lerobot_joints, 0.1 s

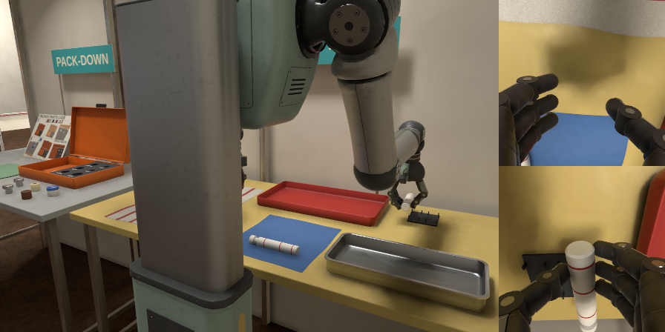R joints 25 1 2 75 0 -92 -95, 638 -250 873, 13 0 -99, -6 100 -1, 21, tips 0 -20 144, 23 19 146, 0 19 147, -23 19 146. L joints 79 53 -111 120 -67 -20 -27, 380 251 900, 0 0 -100, 100 -1 0, 48, tips 0 34 145, 23 -32 146, 0 -32 146, -23 -32 146. Torso joints 861. Base. Camera -556 -424 1281, 81 53 -24, 54 -84 -2
{"right_j1.pos": 25.1, "right_j2.pos": 0.5, "right_j3.pos": 1.7, "right_j4.pos": 74.9, "right_j5.pos": -0.3, "right_j6.pos": -92.4, "right_j7.pos": -94.8, "right_grip.pos": 17, "right_thumb_x.pos": 0.0, "right_thumb_y.pos": -19.7, "right_thumb_z.pos": 144.4, "right_index_x.pos": 23.0, "right_index_y.pos": 19.1, "right_index_z.pos": 146.0, "right_middle_x.pos": 0.0, "right_middle_y.pos": 19.3, "right_middle_z.pos": 146.9, "right_ring_x.pos": -23.0, "right_ring_y.pos": 19.1, "right_ring_z.pos": 146.2, "left_j1.pos": 79.3, "left_j2.pos": 53.4, "left_j3.pos": -111.0, "left_j4.pos": 120.3, "left_j5.pos": -67.1, "left_j6.pos": -20.2, "left_j7.pos": -26.5, "left_grip.pos": 38, "left_thumb_x.pos": 0.0, "left_thumb_y.pos": 33.8, "left_thumb_z.pos": 144.5, "left_index_x.pos": 23.0, "left_index_y.pos": -31.8, "left_index_z.pos": 146.4, "left_middle_x.pos": 0.0, "left_middle_y.pos": -31.8, "left_middle_z.pos": 146.4, "left_ring_x.pos": -23.0, "left_ring_y.pos": -31.8, "left_ring_z.pos": 146.4, "t1.pos": 860.7, "forward.pos": 0.0, "left.pos": 0.0, "turn_left.pos": 0.0}

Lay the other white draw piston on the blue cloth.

{"right_j1.pos": 18.7, "right_j2.pos": -2.0, "right_j3.pos": 0.5, "right_j4.pos": 85.5, "right_j5.pos": -4.8, "right_j6.pos": -97.4, "right_j7.pos": -99.1, "right_grip.pos": 5, "right_thumb_x.pos": 0.0, "right_thumb_y.pos": -4.9, "right_thumb_z.pos": 138.4, "right_index_x.pos": 23.0, "right_index_y.pos": 12.7, "right_index_z.pos": 144.0, "right_middle_x.pos": 0.0, "right_middle_y.pos": 9.5, "right_middle_z.pos": 143.9, "right_ring_x.pos": -23.0, "right_ring_y.pos": 11.5, "right_ring_z.pos": 143.7, "left_j1.pos": 79.3, "left_j2.pos": 53.4, "left_j3.pos": -111.0, "left_j4.pos": 120.2, "left_j5.pos": -67.1, "left_j6.pos": -20.1, "left_j7.pos": -26.6, "left_grip.pos": 38, "left_thumb_x.pos": 0.0, "left_thumb_y.pos": 33.7, "left_thumb_z.pos": 144.6, "left_index_x.pos": 23.0, "left_index_y.pos": -31.6, "left_index_z.pos": 146.2, "left_middle_x.pos": 0.0, "left_middle_y.pos": -31.6, "left_middle_z.pos": 146.2, "left_ring_x.pos": -23.0, "left_ring_y.pos": -31.6, "left_ring_z.pos": 146.2, "t1.pos": 860.7, "forward.pos": -0.1, "left.pos": -0.1, "turn_left.pos": 0.0}
